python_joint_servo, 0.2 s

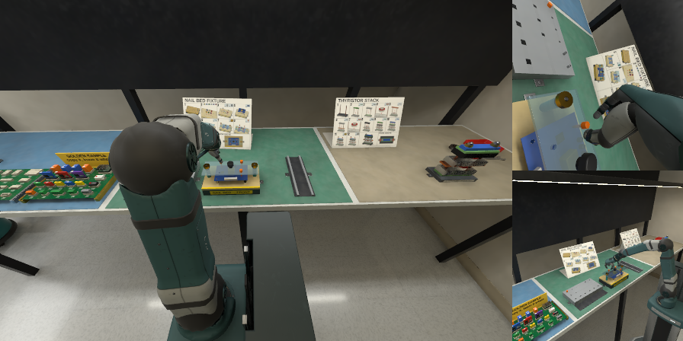R joints 86 10 114 14 -28, 93 -542 143, -27 -17 -95, 43 -90 4, 15, tips 15 26 124, 15 68 126, 7 44 74. Torso joints 609. Base. Head -92 43. Camera -62 90 648, -2 -73 -68, -100 3 0
arm.servo_j([1.506, 0.166, 1.981, 0.242, -0.481])
arm.gripper.move(0.015)
arm.move_thumb(0.015, 0.026, 0.124)
arm.move_index(0.015, 0.068, 0.126)
arm.move_middle(0.007, 0.044, 0.074)
torso.move(0.609)
base.move(0.000, 0.000, 0.000)
head.move(-1.600, 0.752)

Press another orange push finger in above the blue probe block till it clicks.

arm.servo_j([1.516, 0.177, 1.946, 0.301, -0.319])
arm.move_middle(0.007, 0.044, 0.073)
